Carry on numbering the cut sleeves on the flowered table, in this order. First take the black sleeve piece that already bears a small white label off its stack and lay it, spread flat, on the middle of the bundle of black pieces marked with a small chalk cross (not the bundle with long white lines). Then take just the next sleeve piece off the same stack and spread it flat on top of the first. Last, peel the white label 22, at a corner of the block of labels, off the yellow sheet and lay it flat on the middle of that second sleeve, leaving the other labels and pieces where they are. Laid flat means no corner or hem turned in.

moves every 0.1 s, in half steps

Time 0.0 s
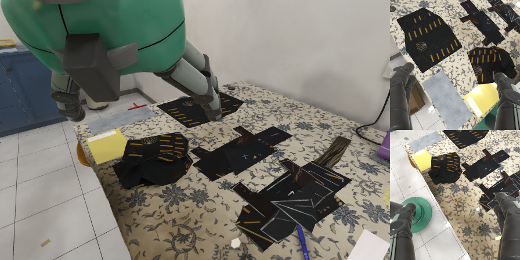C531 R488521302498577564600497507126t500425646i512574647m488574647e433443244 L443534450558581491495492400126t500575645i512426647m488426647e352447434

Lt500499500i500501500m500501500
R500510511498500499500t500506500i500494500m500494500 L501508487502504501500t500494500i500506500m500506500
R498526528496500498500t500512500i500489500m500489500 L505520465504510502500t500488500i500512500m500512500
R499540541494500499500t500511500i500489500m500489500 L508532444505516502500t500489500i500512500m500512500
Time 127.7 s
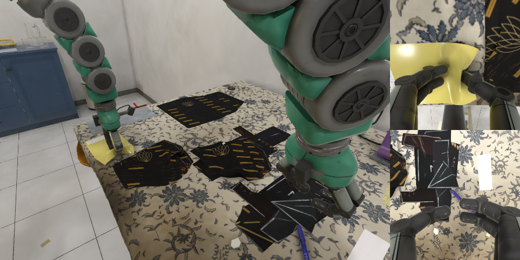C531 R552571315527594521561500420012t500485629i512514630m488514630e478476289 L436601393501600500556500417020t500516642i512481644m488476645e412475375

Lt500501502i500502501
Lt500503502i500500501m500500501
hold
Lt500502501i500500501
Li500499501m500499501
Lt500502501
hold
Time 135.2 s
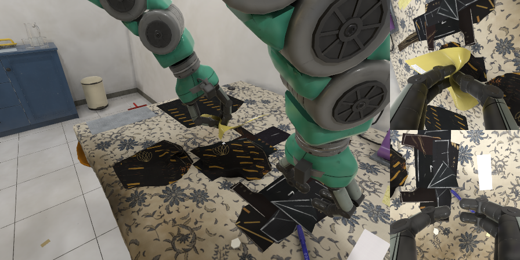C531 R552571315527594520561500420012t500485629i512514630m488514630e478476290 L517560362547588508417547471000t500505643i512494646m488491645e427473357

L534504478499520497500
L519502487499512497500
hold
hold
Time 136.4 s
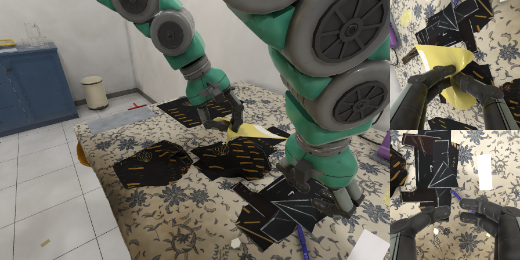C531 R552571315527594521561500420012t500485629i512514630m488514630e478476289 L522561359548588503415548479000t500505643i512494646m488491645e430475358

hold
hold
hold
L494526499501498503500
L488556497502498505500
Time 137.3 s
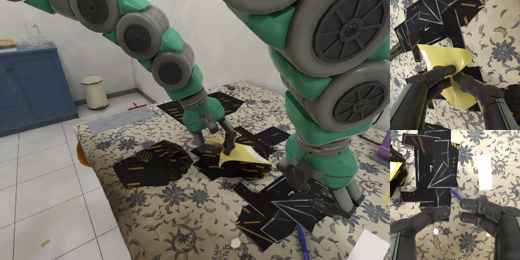C531 R552571315527594520561500420012t500485629i512514630m488514630e478476289 L518577358544590506413544478000t500505643i512494646m488491645e432484356

hold
Re501494507
Re503494508
Re502494510
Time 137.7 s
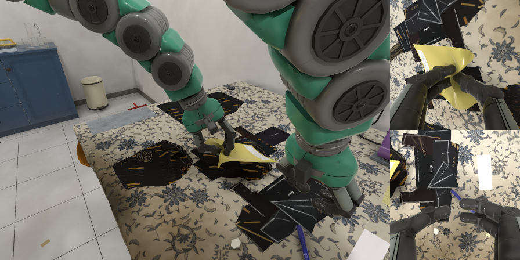C531 R552571315527594520561500420012t500485629i512514630m488514630e478476290 L518577358544590506413544478000t500505643i512494646m488491645e432484356

R499502506e502496516 L500506500499500502500
R498506528497502503500e503502537 L495528498500500504500
R496512553495502506500e507510558 L490548498501498507500
R494516572494504508500e509518572 L492550499501498507500
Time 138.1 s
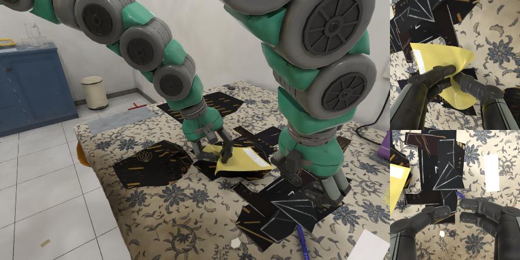C531 R551573323524595518560500420012t500485629i512514630m488514630e479477295 L517584358540591507411540477000t500505643i512494646m488491645e434487356

R494516581491506509500e511526577 L496540500500500509500
R494516587491504509500e512532576 L497536501498500510500
R491522588491504509500e512544567 L498536499498500510500
R489526596491506511500 L500538500500500511500
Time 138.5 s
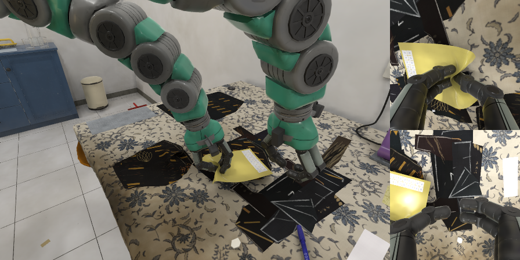C531 R551575337520597511557498418012t500485629i512514630m488514630e482484310 L516591358534594506409535477000t500505643i512494646m488491645e438493358

R483528596490506513500 L500534500500500511500
R485524577492504512500 L500518500
R483522567494502508500 L500506500499500502500
R478526563494500508500
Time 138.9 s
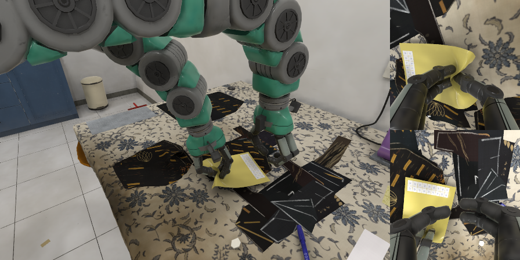C531 R547581355511599503554497416012t500485629i512514630m488514630e485497323 L516596358530595506407530477000t500505643i512494646m488491645e440498360

R476524562497500507500 L500500500
R476526548497500507500
R488512526
R495506506499500502500
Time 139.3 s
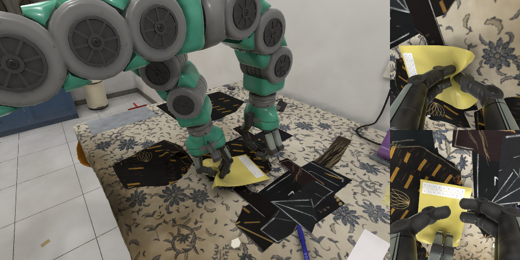C531 R543585365507600501554497416012t500485629i512514630m488514630e485505331 L516595358530595506407530477000t500505643i512494646m488491645e441498360

hold
hold
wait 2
L495496502499506497500
L487490505497514492500
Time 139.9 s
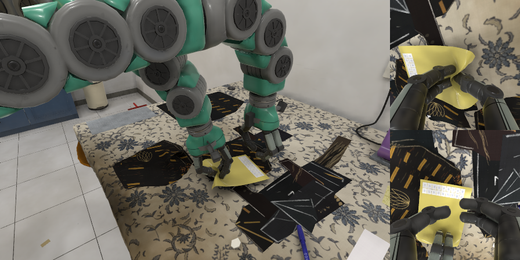C531 R543585365507600501554497416012t500485629i512514630m488514630e485505331 L515595358530595505407531478000t500505643i512494646m488491645e440497360

L480484511496522489500
L476480513497526488500
L476484515498528486500
R500502500500502500500 L476490515499528487500
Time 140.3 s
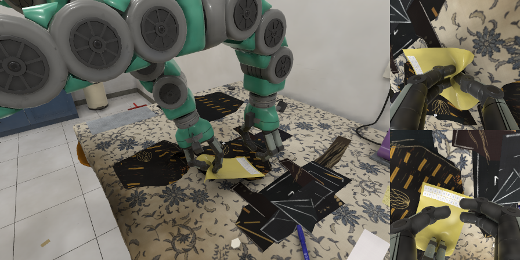C531 R543585365507600501554497416012t500485629i512514630m488514630e485505331 L511592360540592496408539494000t500505643i512493646m488491645e434488362

R497504503500508500500 L475498517497530492500
R492508507499516502500 L474504519496532498500
R486514511498524504500 L476508520497532501500
R483518512498530504500 L478514521497530503500
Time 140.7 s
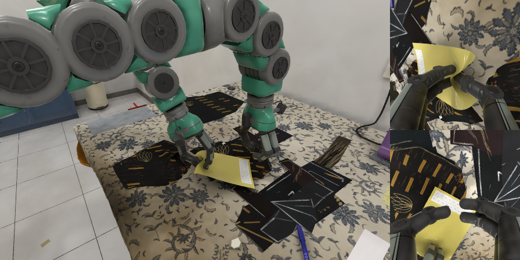C531 R541587366505600500545498411012t500485629i512514630m488514630e485506333 L506592364541590485411543513000t500505643i512494646m488491645e433485373

R483518512498534504500 L481516518497524503500
R483518514498534504500 L487512514497518501500
R483520514498532504500 L493506506
R485518513498530504500 L498502504500504500500
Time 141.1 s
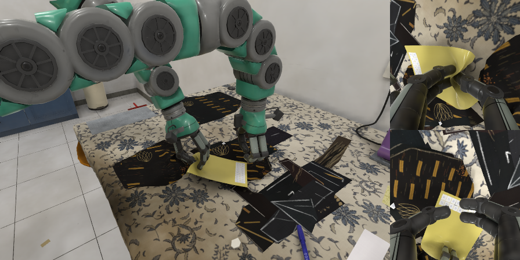C531 R537590369502600498522498402012t500485629i512514630m488514630e484508337 L503595367538590478413543524000t500505643i512494646m488491645e433486381

R489514510498526504500
R491510509499520502500
hold
hold
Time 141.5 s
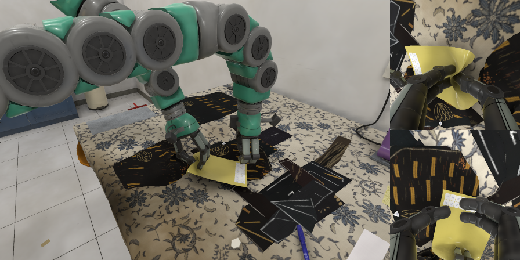C531 R536593371500600497508497400012t500485629i512514630m488514630e483510339 L503595367538590478413543525000t500505643i512494646m488491645e433486381

R500498500
hold
R498502499500502500500
R495514502500506500500
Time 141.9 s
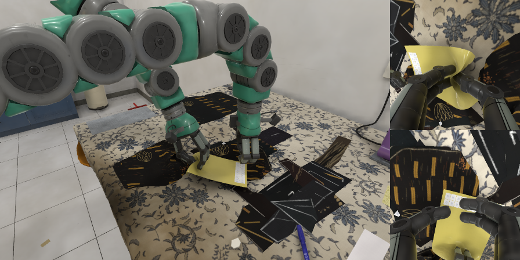C531 R535593371500600497508497400012t500485629i512514630m488514630e483509339 L503595367538590478413543525000t500505643i512494646m488491645e433486381

R489526504500510500500
R489530504499510502500
R493524501500508500500
R497522503
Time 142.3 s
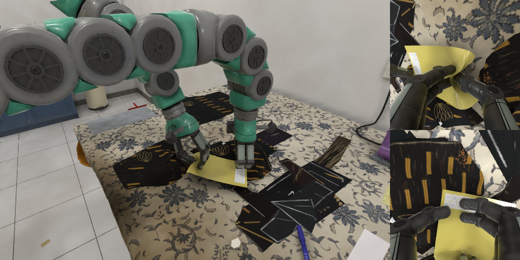C531 R534599371500600497501497400012t500485629i512514630m488514630e483511341 L503595367538590478413543525000t500505643i512494646m488491645e433486381

R499520502
R500516500
hold
hold
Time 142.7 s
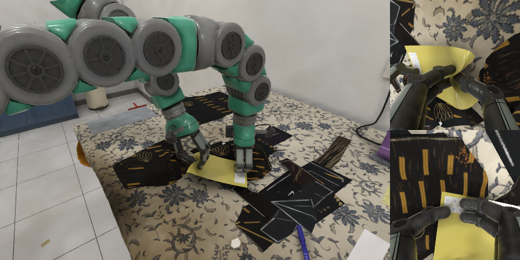C531 R534601372500600497500497400012t500485629i512514630m488514630e483512341 L503595367538590478413543525000t500505643i512494646m488491645e433486381

hold
R498502499
R497506501
R497510501
R498512499
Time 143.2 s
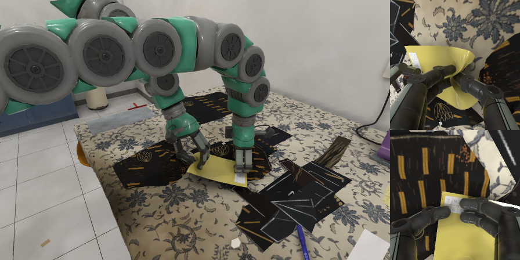C531 R533602372500600498500498400012t500485629i512514630m488514630e483513341 L503595367538590478413543525000t500505643i512494646m488491645e433486381

R501510498
R500510500
R500510500
R500512500
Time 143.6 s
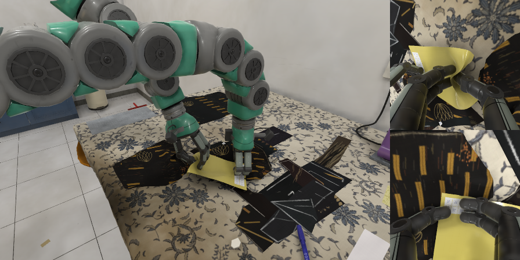C531 R533604372500600498500498400012t500486628i512514630m488514630e483514341 L503595367538590478413543525000t500505643i512494646m488491645e433486381

R500500500t500499501
Rt500499502i500499501
Rt500499502
hold
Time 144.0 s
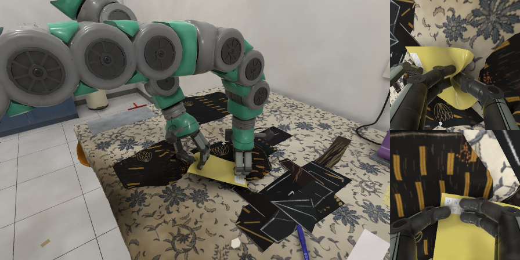C531 R533604372500600498500498400012t500485629i512514631m488514630e483514341 L503595367538590478413543525000t500505643i512494646m488491645e433486381

hold
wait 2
R498504499
R498506499
R500506500
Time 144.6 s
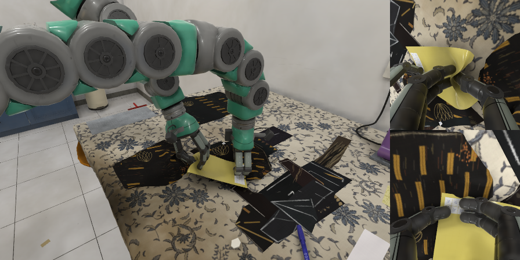C531 R533604372500600498500498400012t500485629i512514631m488514630e483513341 L503595367538590478413543525000t500505643i512494646m488491645e433486381

R500508500
hold
Rt500498502
hold
Rm500499501
Rt500498503
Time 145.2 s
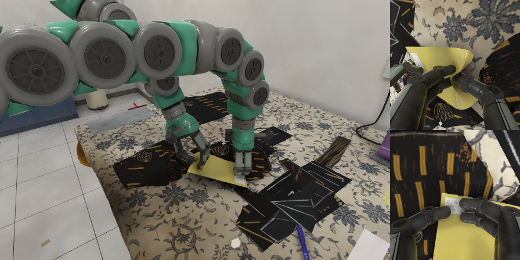C531 R533604372501600498500498400012t500485629i512514631m488514630e483514341 L503595367538590478413543525000t500505643i512494646m488491645e433486381

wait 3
Rt500496503i500502500m500502500
Rt500495503
R499508502i500503500m500502500
R498508504t500492503i500504500m500504501
R498508504
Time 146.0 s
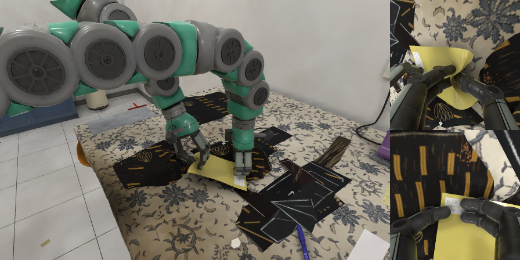C531 R533604372500600498500498400013t500485628i512516630m488515630e483514341 L503595367538590478413543525000t500505643i512494646m488491645e433486381

R500508504t500489504i500506501m500506501
R499508506t500490504i500504501
Rt500487504i500507501m500508501
R498508505i500505501
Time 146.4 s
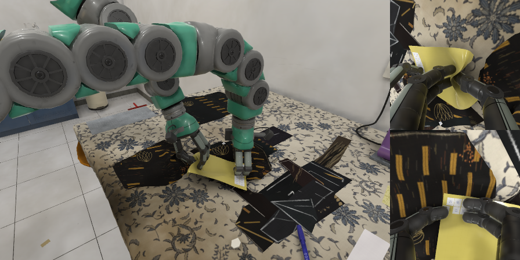C531 R533604373500600498500498400021t500481628i512520630m488519630e483515342 L503595367538590478413543525000t500505643i512494646m488491645e433486381

R499508506t500486504i500507501m500509501
R499508506
R499506506t500486504i500507501m500509501
Rt500487505i500507502m500507502
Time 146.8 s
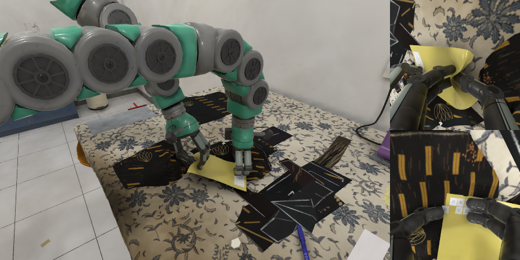C531 R533604373500600498500498400031t500476628i512524630m488524630e483515342 L503595367538590478413543525000t500505643i512494646m488491645e433486381

R500508504
Ri500503501m500503502
Rt500491505i500501501m500501502
Rt500493505
Rt500494504i500502501m500502501
Rt500500502i500499500m500499500
R499504502t500501501
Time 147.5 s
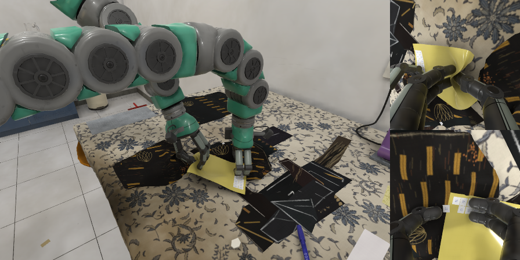C531 R533604374500600498500498400038t500472629i512528630m488528631e483515342 L503595367538590478413543525000t500505643i512494646m488491645e433486381

R499498502t500500501
R497490501t500498501i500500501
R495484502i500501500m500501500
R493476501m500501500
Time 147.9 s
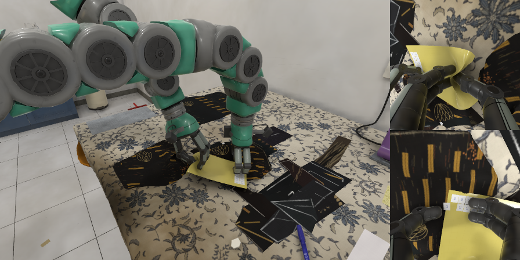C531 R532602374500600498500498400038t500472630i512527631m488527631e482513343 L503595367538590478413543525000t500505643i512494646m488491645e433486381

R491474500
R494482499
hold
hold
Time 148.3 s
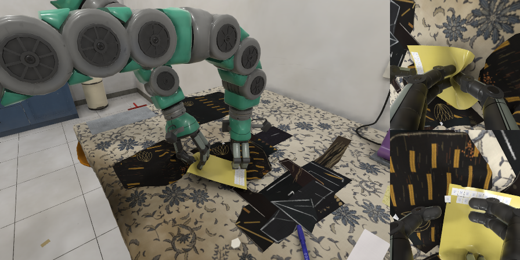C531 R531599374501600498500498400039t500471630i512528630m488528631e481509342 L503595367538590478413543525000t500505643i512494646m488491645e433486381

hold
hold
R502504495493506501500
R504508491487512501500
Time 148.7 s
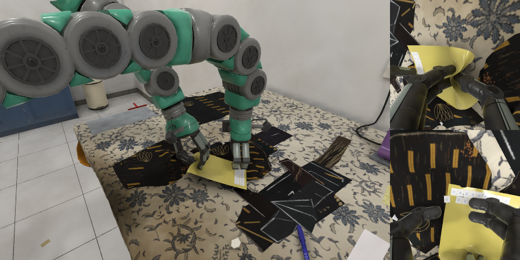C531 R531599373500600495499495400039t500471630i512528630m488528631e481511343 L503595367538590478413543525000t500505643i512494646m488491645e433486381

R507510494485512500500
R506508496487510501500
R504514495491508500500
R502516495
